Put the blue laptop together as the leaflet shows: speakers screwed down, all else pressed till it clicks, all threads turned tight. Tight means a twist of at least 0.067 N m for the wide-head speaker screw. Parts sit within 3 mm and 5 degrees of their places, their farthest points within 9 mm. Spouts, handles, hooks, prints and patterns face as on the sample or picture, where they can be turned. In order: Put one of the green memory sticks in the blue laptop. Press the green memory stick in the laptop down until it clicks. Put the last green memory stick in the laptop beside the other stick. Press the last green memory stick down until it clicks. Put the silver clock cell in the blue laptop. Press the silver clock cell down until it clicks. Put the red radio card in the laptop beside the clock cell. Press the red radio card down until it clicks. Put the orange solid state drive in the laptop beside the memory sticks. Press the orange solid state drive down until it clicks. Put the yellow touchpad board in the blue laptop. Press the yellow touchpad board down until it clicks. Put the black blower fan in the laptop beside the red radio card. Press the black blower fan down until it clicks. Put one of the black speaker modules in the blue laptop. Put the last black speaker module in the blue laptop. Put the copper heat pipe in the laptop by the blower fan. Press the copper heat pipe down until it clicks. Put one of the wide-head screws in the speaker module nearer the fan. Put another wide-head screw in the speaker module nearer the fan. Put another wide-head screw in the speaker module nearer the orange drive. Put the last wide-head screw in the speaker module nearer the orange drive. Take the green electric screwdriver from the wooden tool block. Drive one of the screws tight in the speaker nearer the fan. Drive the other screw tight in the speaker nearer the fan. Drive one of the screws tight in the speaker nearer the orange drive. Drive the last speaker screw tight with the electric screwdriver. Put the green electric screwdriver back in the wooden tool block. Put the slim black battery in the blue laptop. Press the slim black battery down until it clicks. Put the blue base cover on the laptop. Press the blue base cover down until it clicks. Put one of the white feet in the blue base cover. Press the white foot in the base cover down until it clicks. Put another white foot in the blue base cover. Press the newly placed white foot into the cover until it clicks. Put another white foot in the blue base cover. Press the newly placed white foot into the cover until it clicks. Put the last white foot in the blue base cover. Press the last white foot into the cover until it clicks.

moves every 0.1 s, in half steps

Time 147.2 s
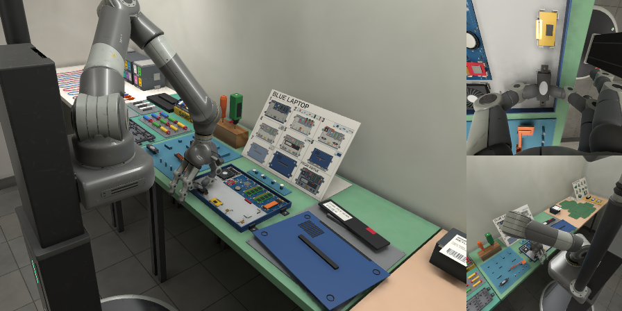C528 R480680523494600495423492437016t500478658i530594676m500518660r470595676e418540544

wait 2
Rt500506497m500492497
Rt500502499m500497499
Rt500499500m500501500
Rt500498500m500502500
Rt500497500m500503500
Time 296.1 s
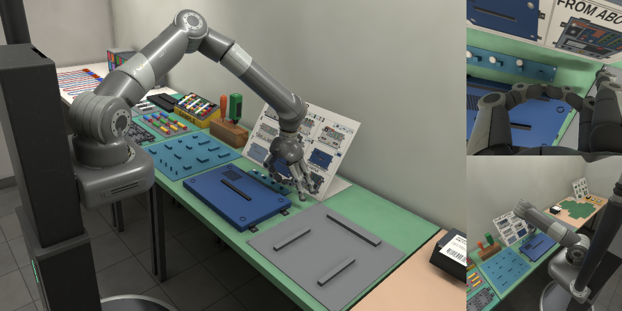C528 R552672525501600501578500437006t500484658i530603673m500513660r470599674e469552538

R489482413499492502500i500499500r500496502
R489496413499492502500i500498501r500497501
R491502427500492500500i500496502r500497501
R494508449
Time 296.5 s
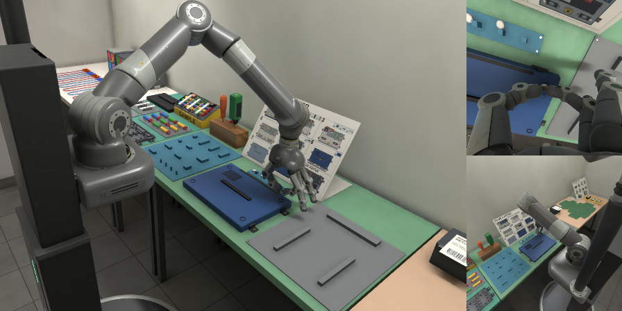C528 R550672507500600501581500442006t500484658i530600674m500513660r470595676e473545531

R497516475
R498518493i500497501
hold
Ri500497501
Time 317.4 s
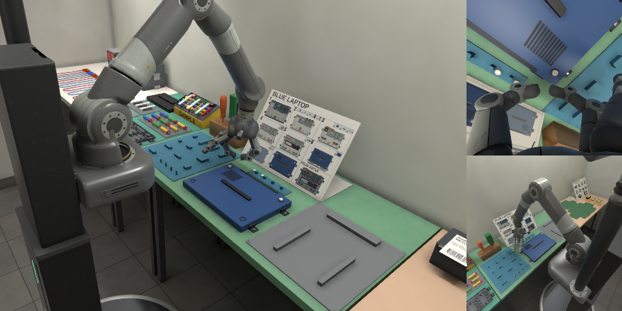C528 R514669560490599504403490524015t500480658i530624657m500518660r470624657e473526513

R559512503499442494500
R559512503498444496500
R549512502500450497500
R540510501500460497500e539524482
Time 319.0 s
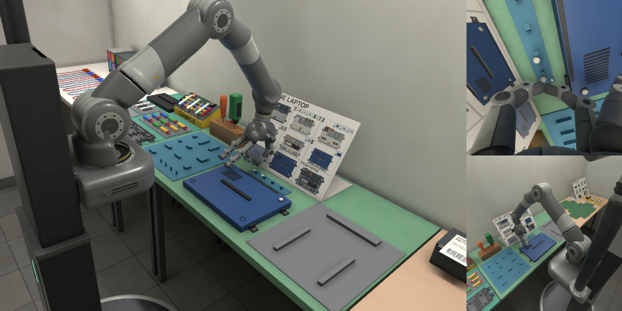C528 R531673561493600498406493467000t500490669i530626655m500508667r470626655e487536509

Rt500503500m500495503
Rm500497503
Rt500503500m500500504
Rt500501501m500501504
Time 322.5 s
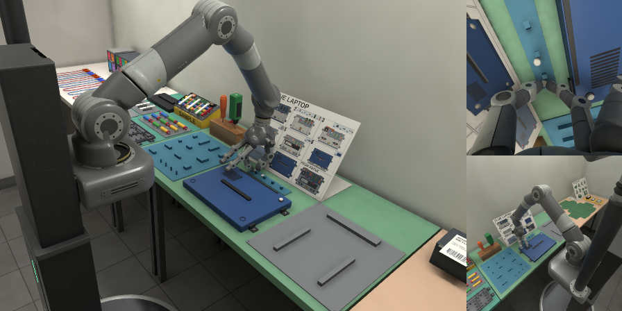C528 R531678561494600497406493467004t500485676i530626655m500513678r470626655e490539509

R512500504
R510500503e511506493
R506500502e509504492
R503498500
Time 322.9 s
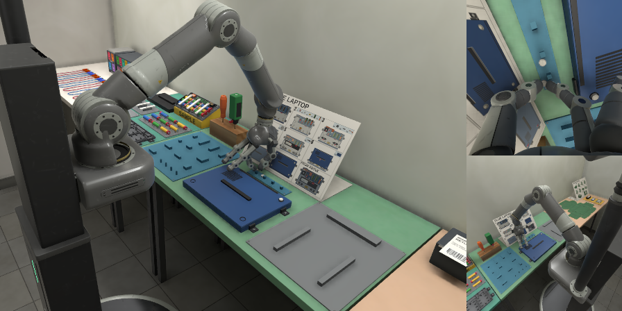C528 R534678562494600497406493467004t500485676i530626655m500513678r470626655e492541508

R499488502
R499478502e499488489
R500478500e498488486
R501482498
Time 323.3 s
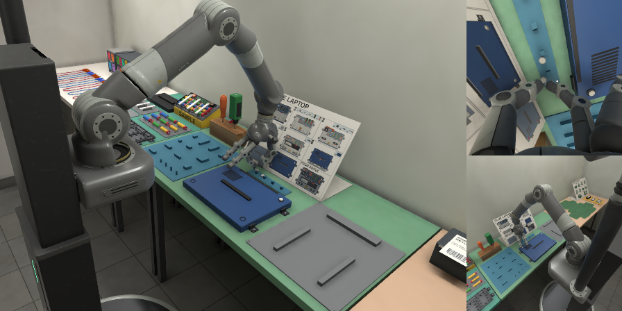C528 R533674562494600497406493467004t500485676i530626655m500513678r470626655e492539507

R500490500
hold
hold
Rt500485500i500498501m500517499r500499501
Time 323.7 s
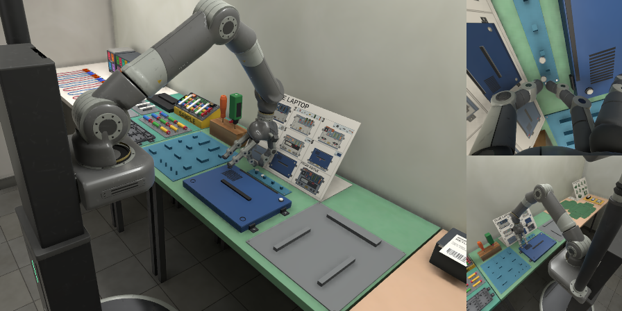C528 R533673562494600497406493467005t500485676i530626656m500513678r470626655e492538506

Rt500479492m500522482
Rt500481484
Rt500488484m500509487
Rt500497489i500501500m500496496
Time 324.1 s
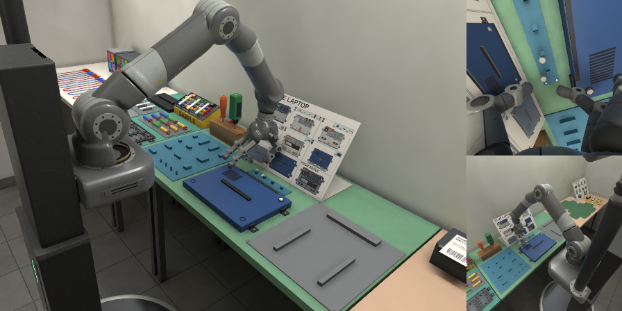C528 R533673562494600497406493467043t500466661i530624657m500532661r470625656e492538506

Rm500487499
Rt500502498m500487499
Rt500505501m500495500
Rt500507501m500496500
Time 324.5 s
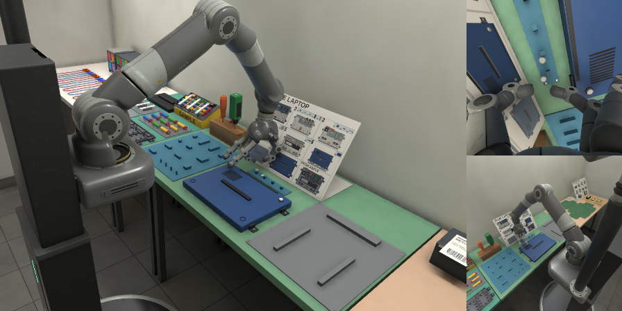C528 R533673562494600497406493467027t500471658i530625657m500520660r470625656e492538506

Rt500505500m500498499
R500498500501504498500t500506497i500497502m500487494r500496504
R500496500501514498500t500503500i500499500m500499500r500500501
R501492498500528500500t500504501i500501499
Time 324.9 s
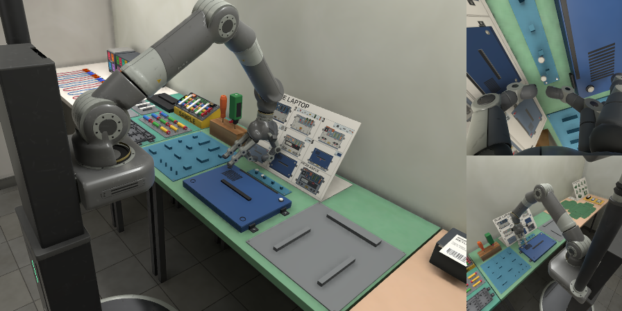C528 R533672562494600498404494474015t500476657i530623658m500514658r470624657e491538506

R501492498500544500500t500503501
R501494498502558501500t500505498i500499501m500493497r500499501
R500498497502566501500t500502500i500499500m500501501r500501499
R500504497500564503500i500501500m500502501
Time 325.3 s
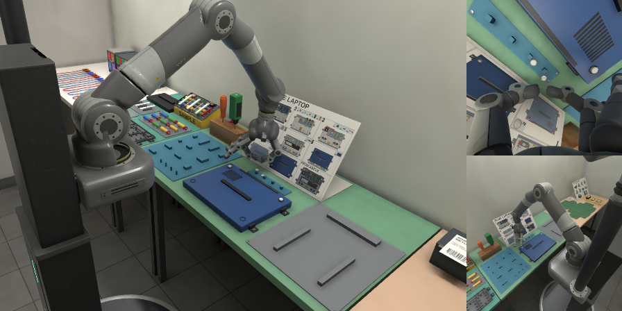C528 R534672562493600502402493519012t500480657i530623658m500515659r470623658e489536507

R500512500500556503500t500500501
R501518498500548503500r500502498
R500518500502534501500
R500514500502518501500
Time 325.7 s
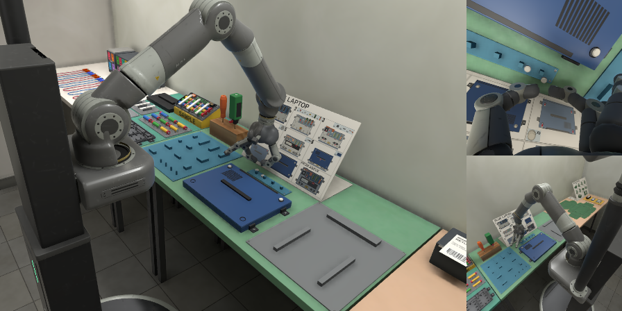C528 R534675562493600505413491549015t500479658i530625656m500517660r470623659e489537509

R498506499500508500500
R500500500500502500500r500503497
R500498500
hold
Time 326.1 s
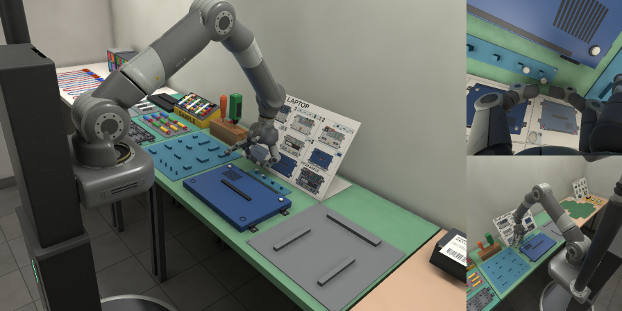C528 R534675561492600505414491551015t500479658i530625656m500517660r470623659e489537509

hold
R499518502
R498534503
R499536502498500499500
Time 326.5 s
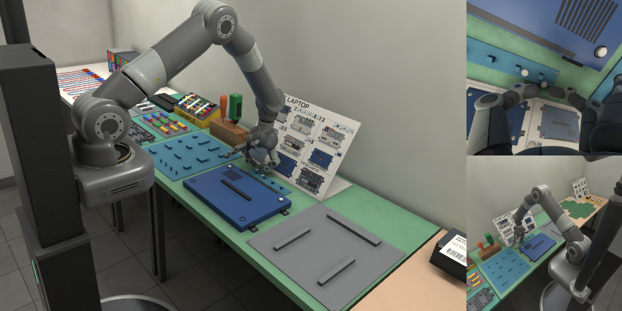C528 R534680562492600504414491550015t500479658i530625656m500517660r470622659e490540510

R497526500
R498514499
hold
hold
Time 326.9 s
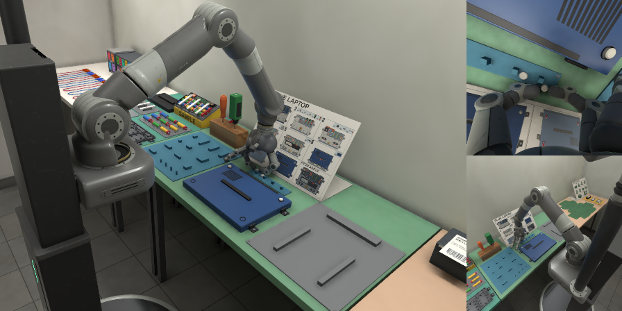C528 R533683562493600504414492551015t500480658i530625656m500517660r470622659e491542511

hold
Rt500504500m500496500r500502498
Rt500505500m500495500
Rt500505500m500495500
Rt500504500m500495500
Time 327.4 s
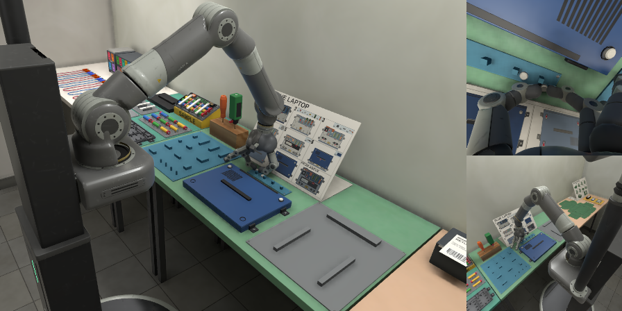C528 R533683562493600504414492551007t500483658i530625656m500514660r470621660e491542511

Rt500500499i500499501m500498499
Rt500501498i500496504m500495497r500501499
Ri500494505r500498501
Rt500503498i500493506m500494497r500496503
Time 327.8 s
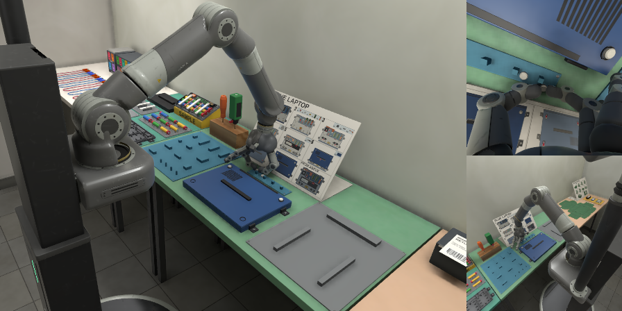C528 R533683562493600504414492551007t500483657i530620661m500513660r470617663e491542511

Rt500504498i500492506r500496503
Rt500505498i500492506m500493497r500497502
Ri500492506r500498502
R500498500i500492505m500492496r500498501
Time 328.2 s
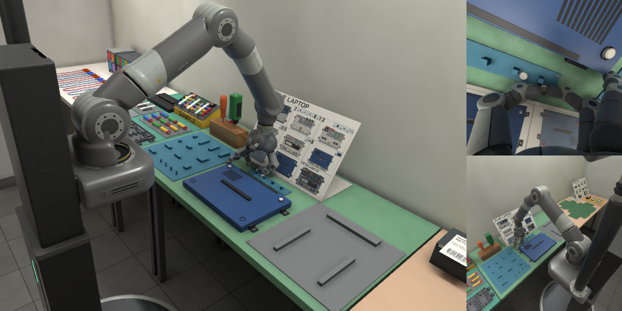C528 R533683562493600504414492551007t500483658i530613666m500513660r470610669e491542511

R497488500i500492505r500499500
R491472495i500492505r500498501
R468460480500498497500i500492505r500494503
R440456466i500492505r500493504e455434483
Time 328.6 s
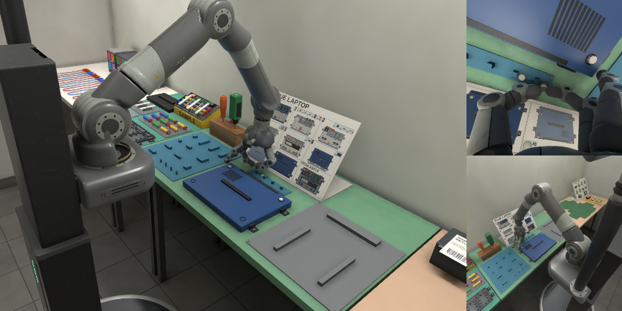C528 R530678560494600504414493550007t500483658i530604672m500513660r470607670e488536509

R416462458498496499500e446432481
R407474453497492498500i500496502r500494503
R402486449497488498500
R404492448498488496500
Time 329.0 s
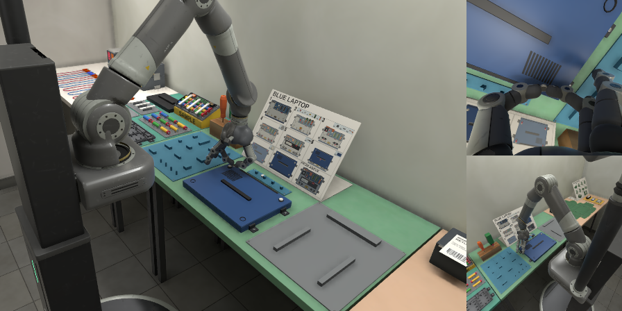C528 R508671548497600503410496544007t500483658i530598675m500513660r470599675e476522504

R404498448497488498500i500498500r500496502
R402500449498488499500
R402500449498488499500i500497501r500497501
R405498449497490498500
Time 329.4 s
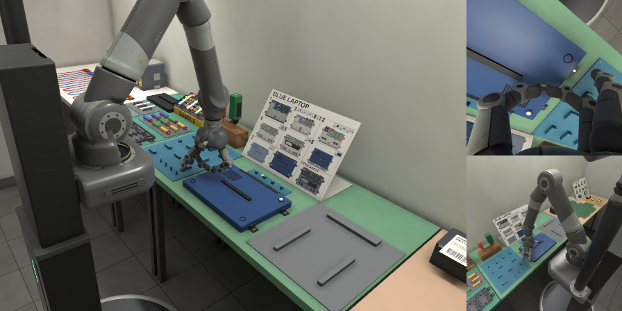C528 R486671537499600501407498536007t500483658i530595676m500513660r470595676e465513501

R418500456
R433504466498498499500
R460514479
R483520492
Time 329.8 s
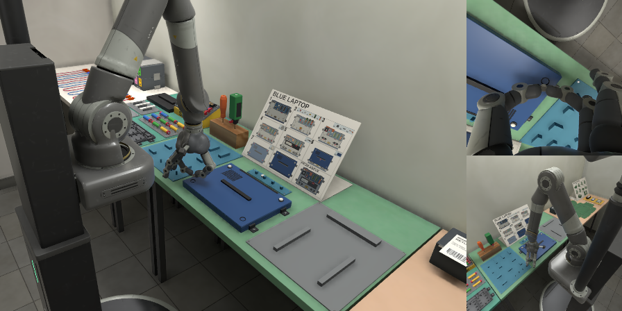C528 R474673530500600501406500535007t500483658i530594676m500513660r470595676e457510502

R497516498
hold
hold
hold
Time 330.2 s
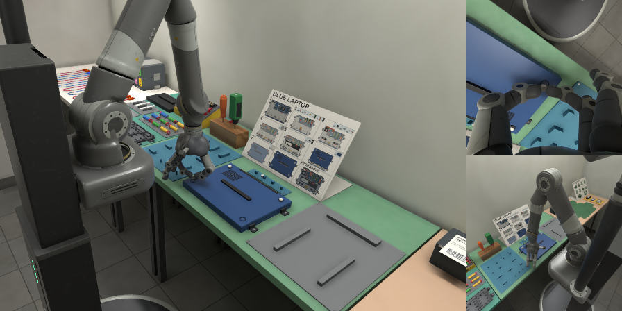C528 R474674530500600501406500535007t500483658i530594676m500513660r470595676e458511503

R499506502
R498512503497500500500
R498514503
R499512502
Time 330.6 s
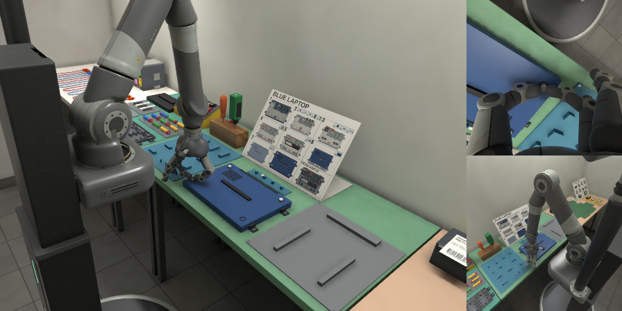C528 R474676531500600499406500535007t500483658i530594676m500513660r470595676e459513506

hold
hold
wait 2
Rt500504498m500495497
Rt500501499m500498499
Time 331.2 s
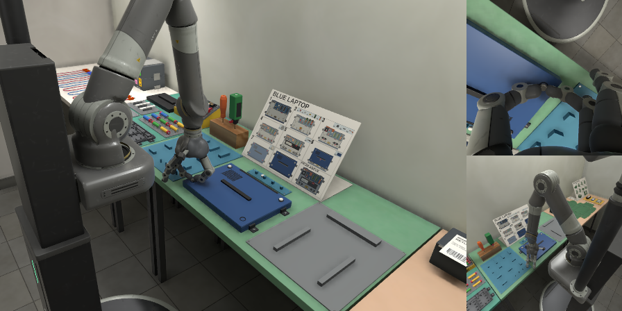C528 R473677530500600499406500535006t500483658i530594676m500513660r470595676e459513506

Rt500499500m500501500
Rt500497500m500502500
hold
Rt500499500i500504498m500503500r500504498
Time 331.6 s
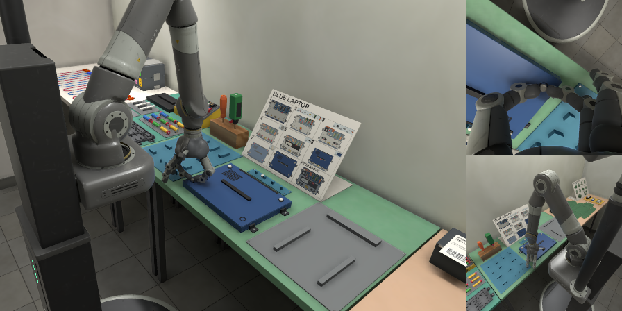C528 R473677530500600499406500535010t500481658i530594676m500514660r470595676e459513507

Ri500516492r500516492
Ri500520489r500517491
Ri500519488r500516490
R500498500i500514490r500513490
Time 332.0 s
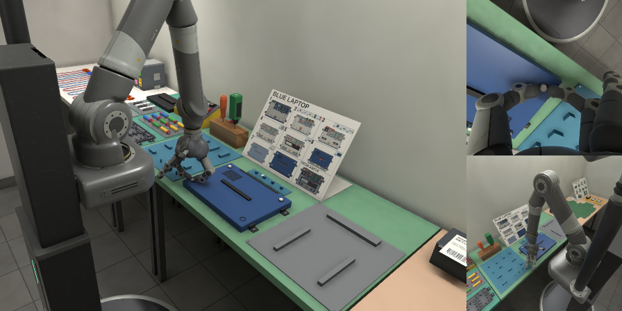C528 R473677530500600499406500535012t500481658i530616664m500516660r470614666e459513506

R500494500i500510492r500512490
R500492500i500506495
R500490500i500503497r500505496
R500492500i500502498
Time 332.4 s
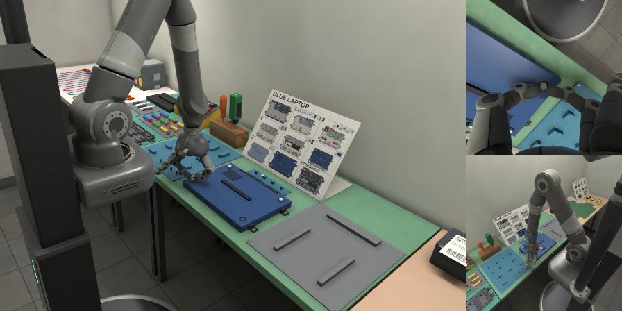C528 R473676530500600499406500535012t500481658i530624658m500516660r470623658e458512505

hold
Ri500504496
Ri500504496
hold
R493498502504500508500
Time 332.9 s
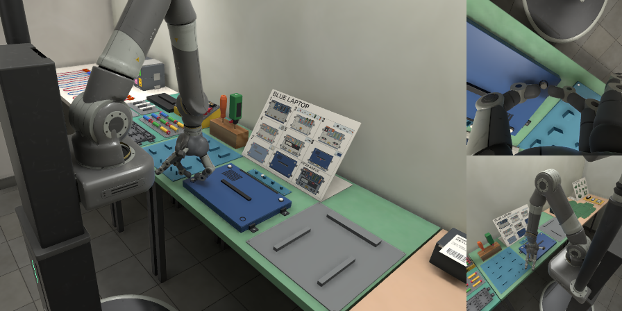C528 R473675530500600499406500535012t500481658i530622659m500516660r470625657e458512505

R485498503508500516500
R486500502506502518500
R488502503506500515500
R492504504504500508500
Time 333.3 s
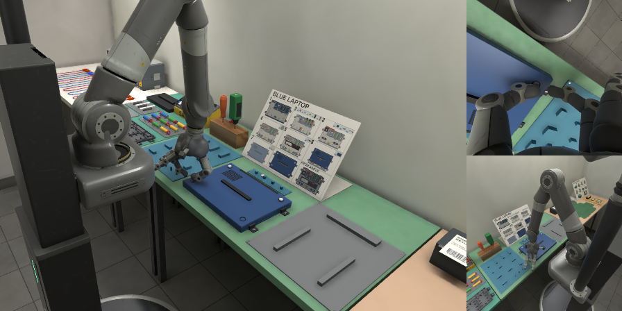C528 R470675531489599504407488534012t500481658i530622659m500516660r470624657e468513498

R499506502
R499510502
R498514499t500500501
R497516500
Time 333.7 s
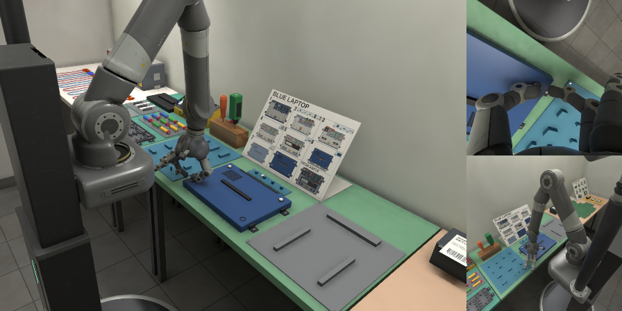C528 R470676532488599505407487535011t500482656i530622659m500516660r470624657e469514498

R497518500
R496520502t500498504
R494522501t500497505
R494526501t500496507
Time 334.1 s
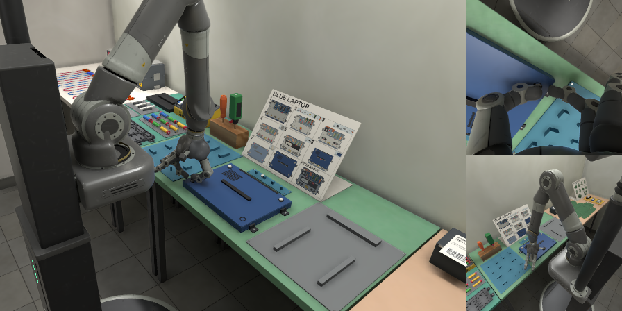C528 R471677531489599505407488535009t500484653i530622659m500516660r470624657e469515499

R493528502t500495508
R490528503t500494510
Rt500493511
Rt500491512
Rt500490513
